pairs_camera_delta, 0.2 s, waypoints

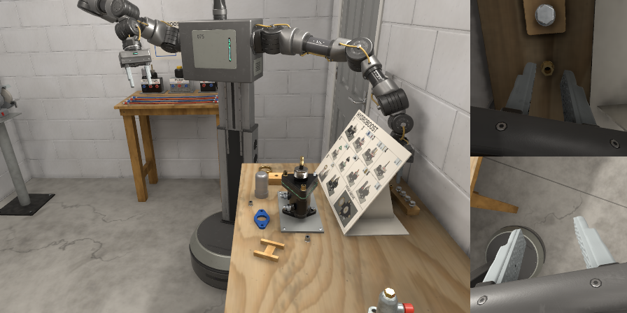R -359 -280 1258, 23 97 2, -88 22 -42, 56. L 576 83 1210, -2 97 25, -95 -9 28, 29. Base. Camera 630, -3 -91 -41

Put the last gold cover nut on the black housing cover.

R: position x=+0 y=+0 z=+0 | L: position x=+1 y=+13 z=+4 rotation rx=-0.1 ry=-0.1 rz=-0.1 | base forward=+0 left=+0 turn_left=+0.0
